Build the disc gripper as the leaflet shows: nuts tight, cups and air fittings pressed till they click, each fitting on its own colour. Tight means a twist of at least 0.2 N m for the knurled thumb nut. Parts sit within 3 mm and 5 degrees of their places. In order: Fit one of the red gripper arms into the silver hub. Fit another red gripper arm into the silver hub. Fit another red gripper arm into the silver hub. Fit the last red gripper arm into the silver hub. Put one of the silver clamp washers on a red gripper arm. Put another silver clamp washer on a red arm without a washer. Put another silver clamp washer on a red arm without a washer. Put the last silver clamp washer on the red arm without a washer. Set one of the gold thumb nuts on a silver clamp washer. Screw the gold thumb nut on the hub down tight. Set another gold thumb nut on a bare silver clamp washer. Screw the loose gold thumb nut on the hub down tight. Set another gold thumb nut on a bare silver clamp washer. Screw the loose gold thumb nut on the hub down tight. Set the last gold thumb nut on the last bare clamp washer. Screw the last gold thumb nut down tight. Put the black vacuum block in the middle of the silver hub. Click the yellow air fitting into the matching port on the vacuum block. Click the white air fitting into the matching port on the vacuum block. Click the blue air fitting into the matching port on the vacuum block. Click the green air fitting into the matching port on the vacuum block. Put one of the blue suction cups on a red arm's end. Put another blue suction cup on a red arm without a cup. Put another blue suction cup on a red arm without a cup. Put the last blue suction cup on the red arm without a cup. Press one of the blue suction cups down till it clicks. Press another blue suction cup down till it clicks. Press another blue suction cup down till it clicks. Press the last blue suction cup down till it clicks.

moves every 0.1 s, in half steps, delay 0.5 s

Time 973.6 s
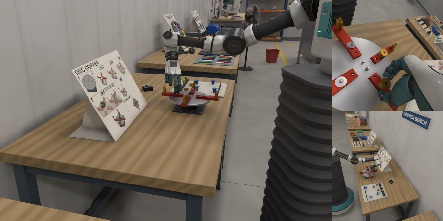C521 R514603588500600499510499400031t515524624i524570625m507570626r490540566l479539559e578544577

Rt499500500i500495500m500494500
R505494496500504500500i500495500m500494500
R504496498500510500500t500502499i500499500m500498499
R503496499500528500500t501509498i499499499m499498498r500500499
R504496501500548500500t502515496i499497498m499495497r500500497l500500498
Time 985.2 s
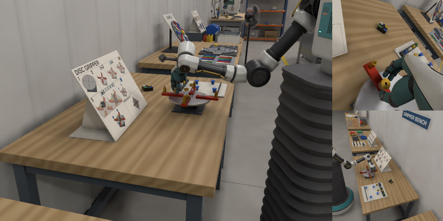C521 R514603588500600499470501596029t515525624i524569626m506568625r490540560l478540554e599574554

R501496498498384499500
R501496498498392499500
R499494497497394501500
R500496500496396499500r500500501
R500496500497396498500
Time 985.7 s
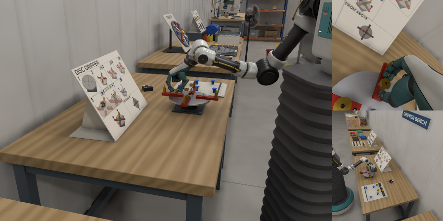C521 R514603588501600501403501525029t515525624i524569626m506569625r490540564l478539559e615576575

R500496500498398499500
R499494497498402499500
R501494496498410499500
R502492497498424499500
R504494498500436500500
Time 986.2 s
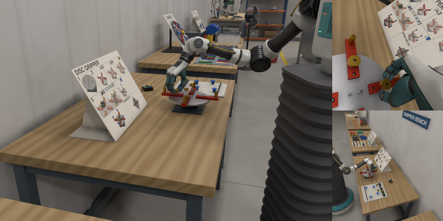C521 R514603588501600501422501437029t515525624i524569626m506569625r490540566l478539559e609564590

R505492496500458500500
R505494496501480498500
hold
hold
hold
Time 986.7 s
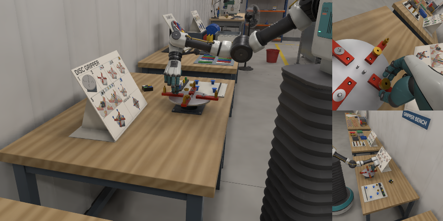C521 R514603588500600500490500401029t515525624i524569626m506569625r490540566l478539559e585551581

R505496496t500504500i500493499m500496500
R505496496499502502500
R505496496i500494500m500496501
Rt500499500i500496500m500496500
R504496498502504501500i500501500m500495500
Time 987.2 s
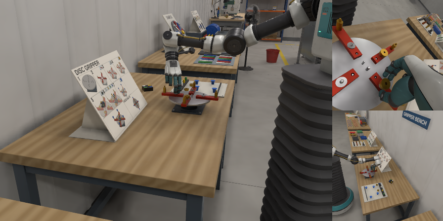C521 R514603588501600500509500400029t515525624i524569626m506569625r490540566l478539559e578544577

R504496498502510501500m500495500
R503496499500528500500t501504499i499497499m500499499
R503496499500548500500t501509498i499493499m500497498r500501498l501500498
R504498501500570500500t501514497i499491498m500495497r500500497
R506496499501584503500t502513497r500500497l501500497
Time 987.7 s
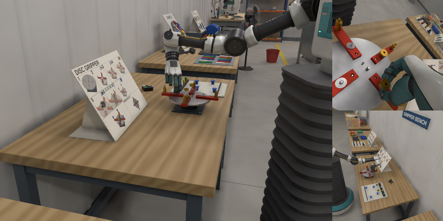C521 R514603588500600500508500400022t515526624i524563626m506564625r490540566l478539559e579545577

R504496498499596502500t503513497i499492498m500494498r500500497
R505496496499600502500i498491497r500500497l501500497
R505496496499602502500t504512497r500500497
R503496495499602502500r500500497l500500498
R503496495500604500500t505512497r500500497l500500498
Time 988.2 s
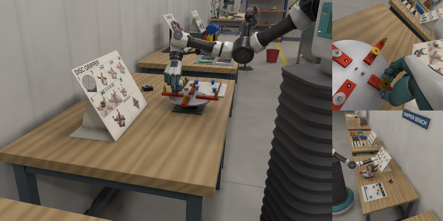C521 R514603588500600501471501404018t513529624i524563626m506562625r490540564l479539558e589554583

R503496495500608500500
R503496495502612501500r500501498l500501498
R503496495502616501500
R503496495502618501500
R503496495500622500500t505512497r499501499l500501499
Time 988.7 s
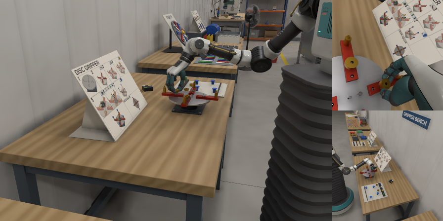C521 R514603588500600500409500458018t513529624i524562625m506562625r491540560l479539554e612566590

R503496495501620498500
R502496497501620498500
R501496496501620498500r500502499l500501500
R502496494501620498500
R501496496501620498500
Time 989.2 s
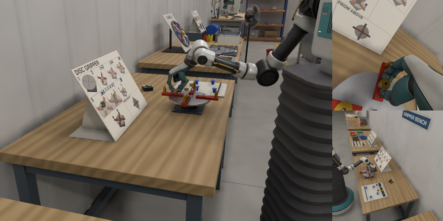C521 R514603588500600500414500550018t514529624i524563626m506562625r491541557l479540552e613577571

R501496496501618498500
R501496496501612498500
R501496496501600498500
R502494497501584498500
R502494497500570500500
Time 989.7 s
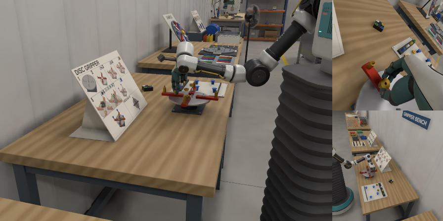C521 R514603588500600499497501600018t515529624i524563626m506562625r490543556l478542551e596572552

R502494497500546500500
hold
hold
hold
R502496497500496500500t502507499i499494499m500497499
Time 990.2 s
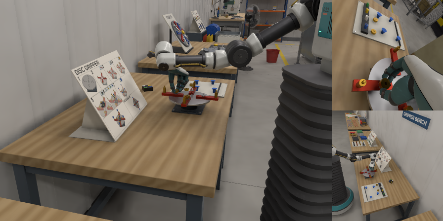C521 R514603588500600500572500569018t515529624i524563625m506562625r490543556l478542551e575552549

R501496498500490500500t500501500i500499500m500499500
R501496498500474500500t500498500i500502500m500502500
R502496497500454500500t500496500i500504500m500504500
R502496497500430500500t500495500i500504500m500505500
R504496498500414500500t500498500
R503498499500402500500
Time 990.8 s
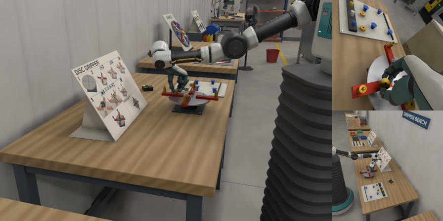C521 R514603588500600500581500558018t515529624i524563626m506562625r490543556l478542551e570544550

R504498498500390500500i500501500m500502500r500499502l500499501
R504496498500384500500i500501499r500497503l500500503
R504496501502382501500t500499500r500498506l500499504
R503496499502380501500r500499504l501497504
R501498498500380500500l501498505
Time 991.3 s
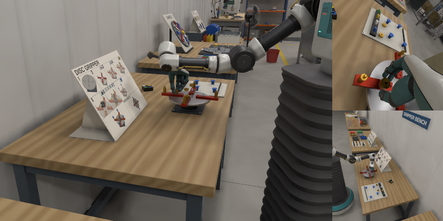C521 R514603588500600499549500587028t515524624i524568626m506568626r490543556l478542551e580559549

R501496498500380500500r500500502
R501496498499380502500r500500502
R502496497499380502500r500500502l500500502
R501496498497384501500r500500502
R501496498498388499500r500500502
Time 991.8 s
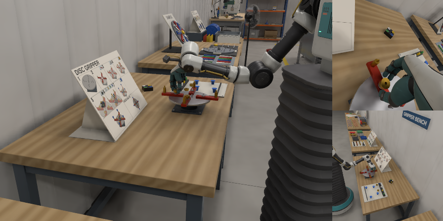C521 R514603588501600500456500590030t515524624i524570625m506569626r490540561l478540555e602576556

R501496498498394499500r500500502
R501496498497394501500
R500496500496396499500
R499496502498398499500
R500496500498398499500
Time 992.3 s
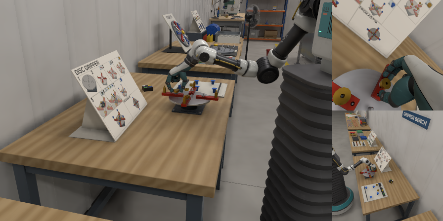C521 R514603588501600501400500509030t515524624i524570625m506569626r490540564l478539560e616574579

R501494498498396499500
R501494496498404499500
R501494496498420499500
R502494497498432499500
R505492496500452500500
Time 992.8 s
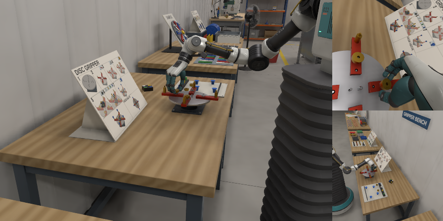C521 R514603588500600502430501428030t515524624i524570625m506569626r490540566l478539560e606563590

hold
R507496497503494499500
hold
R504496498
Rt500504500i500496500m500494499
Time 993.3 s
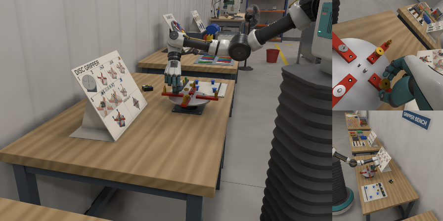C521 R514603588499600500498500400030t515524624i524570625m506569626r490540566l478539560e583549580

R501496498498500499500
Rt500504500i500496500m500495500
Rt500504500i500496500m500496500
R504496498501502498500t500499500i500496500m500496500
R504496498501504498500i500496500m500501500
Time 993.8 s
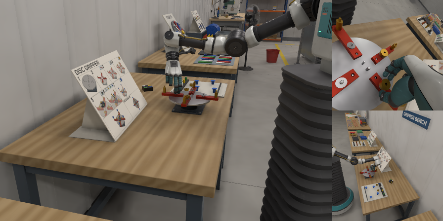C521 R514603588499600500509500400030t515524624i524570625m506569626r490540566l478539560e579546577

R504496498502512501500t501505499i499499500m500498499r500500499l501500499
R504496501502530501500t501511498i499497499m500496498r500500497l501500497
R504498501502552501500t501512497i499496498m500495498
R506498499500572500500t501511497i499494498m500495498r500500497l501500497
R504496498499584502500t502511497i499493498m499494498r500500497l501500497
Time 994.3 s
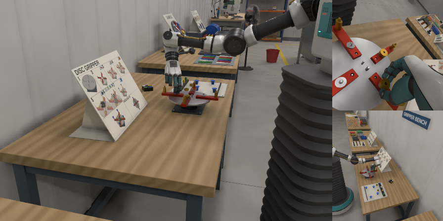C521 R514603588500600499509499400021t515527624i524564625m506563626r490540566l478539560e578544577

R504496498499594502500t503512497i498492498m499493498r500500497
R505496496499600502500r500500497l500500498
R503496495499602502500r500500497l500500498
R502496497499604502500l500500498
R502496497499604502500
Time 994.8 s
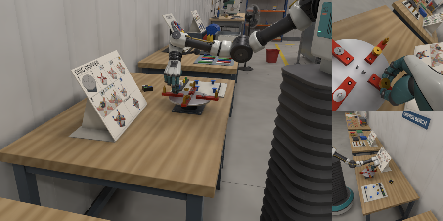C521 R514603588501600501477501403018t514530624i524564625m507563625r490540563l479539557e590554583

R502496497500610500500i499493498r499501498l500501499
R502496497502612501500
R502496497502616501500
R502496497502618501500r500502499l500501499
R502496497501620498500
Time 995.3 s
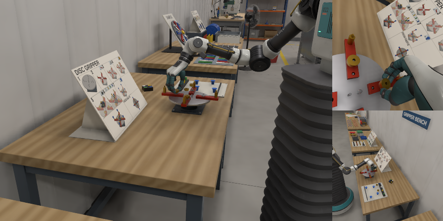C521 R514603588501600500413500451018t513530624i523564625m506562625r491540559l479539553e612566590

R502496497501620498500
R501496496501620498500
R501496496501620498500
R501496496501620498500
R501496496502622497500
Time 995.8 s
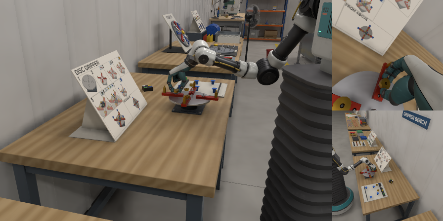C521 R514603588499600499410500543018t514530624i524564625m506562625r490541557l478540552e614577571

R501496496502618497500
R499496497501612498500
R501494498501596498500
R501494498500580500500
R501496498500568500500
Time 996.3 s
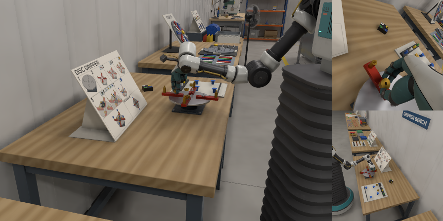C521 R514603588499600499488501599018t514530624i524564625m506562625r490542556l478541551e596572552

R502494497500544500500
R502494497
R502496497498504499500
hold
hold
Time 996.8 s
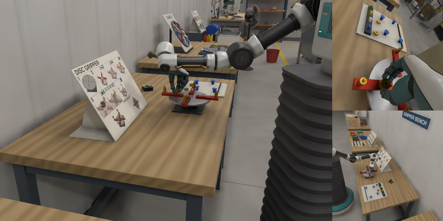C521 R514603588500600500569500573018t514530624i524564625m505562625r490542556l478541551e575552549

hold
R503494499500496500500t502507499i499496499m500497499
R503494499500490500500t500501500i500499500m500499500
R501496498500472500500t500498500i500502500m500502500
R502496497500452500500t500496500i500504500m500504500
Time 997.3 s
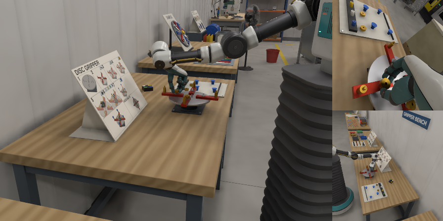C521 R514603588500600500582500558018t514530624i524564625m505562625r490542556l478541551e569543550

R504496498502430501500t500496500i500504500m500505500
R504496498502414501500
R504498498500402500500
R503498499500392500500t501499500m500502500r500499502l500500503
R503498499500386500500m501502500r500498506l500499503
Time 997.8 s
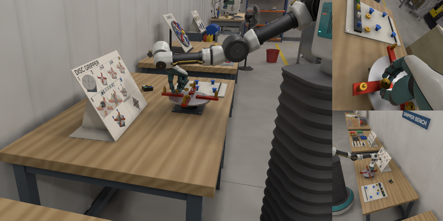C521 R514603588500600500574500567022t514528624i524566626m505564626r490542556l478541551e571547550

R503496499502382501500r500500505l501498506
R503496499502380501500r500499503
R504496498500380500500t501500500r500500502l501499504
R501496498500380500500r500500502l500500502
R501496498499380502500r500500502
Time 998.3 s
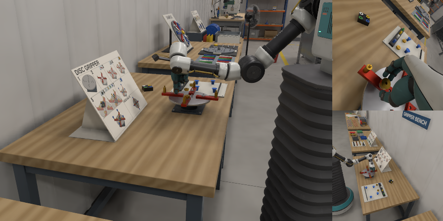C521 R514603588500600499504501600029t514524624i524569626m505569626r490542558l478541553e589568550

R501496498499382502500r500500502l500500501
R502496497498384499500r500500502
R499496497498386499500r500500502
R499496497497390501500
R500496500497394501500
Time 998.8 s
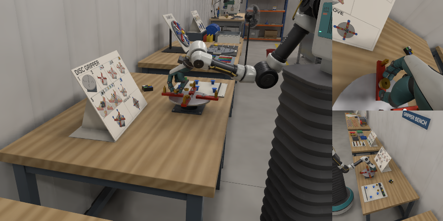C521 R514603588500600501417500556030t515524624i524569626m506570626r490541563l479539559e610578564

R502496501496396499500
R500496500497398498500
R500496500498400499500
R499494497498400499500
R502494497498408499500
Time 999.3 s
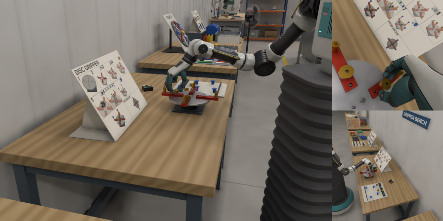C521 R514603588500600501407500464030t515524624i524569626m506570626r490541566l479539559e615569587

R502494497498422499500
R502494497500434500500
R503494495500448500500
R505492496500470500500
R507494497501490498500
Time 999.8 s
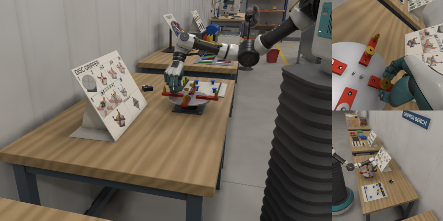C521 R514603588500600500466500406030t515524624i524569626m506570626r490541566l479539559e596558586

hold
hold
Rt500503500i500495500m500495500
Rt500505500i500494500m500494500
Ri500494500m500494500
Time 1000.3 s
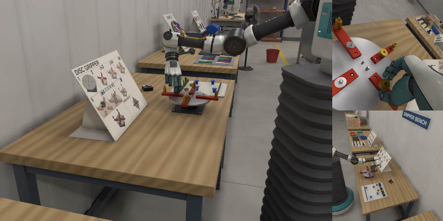C521 R514603588500600499509499400030t515524624i524569626m506570626r490541566l479539559e578544577

R504494498502502501500t500504500i500494499m500494499
R504494498502504501500t500501499i500498499m500498499
R504496498502510501500t500507498i499496499m500497498r500500499l500500499
R503496499500528500500t501512496i499495498m500495497r500500497l501500497
R503496499499548502500t501515496i499493498m500493497
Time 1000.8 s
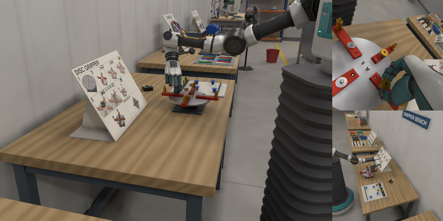C521 R514603588500600500509500400022t515527624i524565626m506565626r490541566l479539559e578544577

R503496499499570502500t501514497r500500497l501501497
R504496498502584501500t501513497i498493498r500500497l501500497
R504496498500594500500t502512497l500500498
R502496497499600502500i498492498r500500497l500500498
R502496497499604502500
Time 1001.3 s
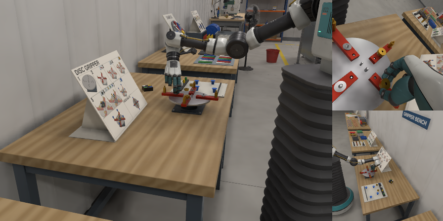C521 R514603588500600501496501400019t515529624i524563625m507563625r490541564l479539558e581548579

R502496497499604502500r500501497l500501498
R502496497499604502500
R502496497502606501500
R502496497502612501500t503512496r499501498l500501499
R502496497502616501500
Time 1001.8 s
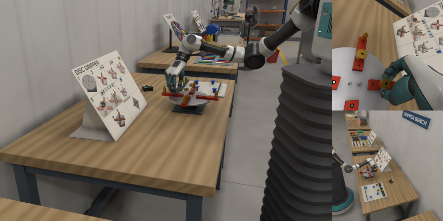C521 R514603588501600501429501429018t514529624i524563625m507564625r490541560l479539554e604562589

R502496497503618499500
R502496497501620498500
R502496497501622498500
R502496497501620498500
R502496497502620497500
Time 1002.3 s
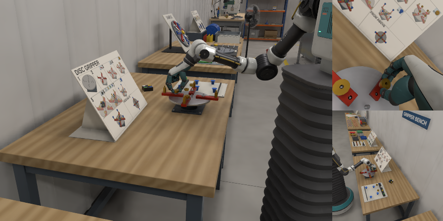C521 R514603588500600499401500513018t514530624i524563626m507564625r490542557l479541552e616573582

R502496497502622497500
R502494497501620498500t503513497m499493498r500501499l500501499
R502494497501616498500
R502494497501612498500
R502494497499600497500
